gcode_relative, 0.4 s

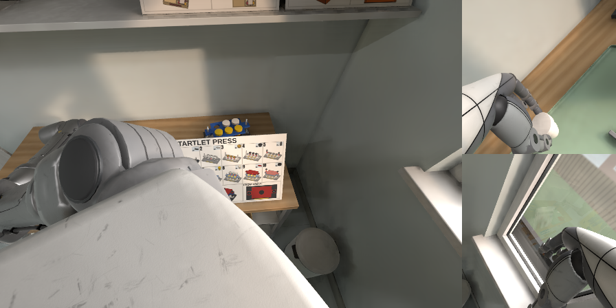R 544 -240 679, 0 0 -100, 100 0 0, 104, tips 9 -10 133, 25 112 135, 7 113 135, -11 113 131. L -87 827 105, -1 0 -100, -67 -75 0, 22, tips 14 -24 134, 17 -75 135, 7 -49 68, -11 -46 60. Base. Head 58 53. Camera 91 64 788, 32 51 -80, 84 -54 0

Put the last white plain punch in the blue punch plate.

T1 G91 G1 X0.3 Y0.1 Z-0.1
T2 G91 G1 X76.5 Y-17.1 Z13.8 A0.1 B0.2 C-16.4 S6.7
